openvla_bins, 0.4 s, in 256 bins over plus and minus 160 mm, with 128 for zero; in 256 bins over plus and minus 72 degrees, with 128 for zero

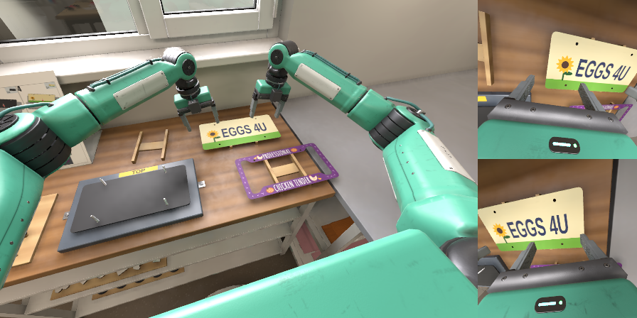R 97 -169 724, -17 69 71, 95 -6 29, 92. L -128 -126 686, 17 63 76, 96 -29 3, 92. Base. Head -16 48. Camera 520, 0 -67 -75

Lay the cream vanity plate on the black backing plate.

144 126 149 128 129 128 212 143 126 149 128 128 128 214 128 128 128 128 128
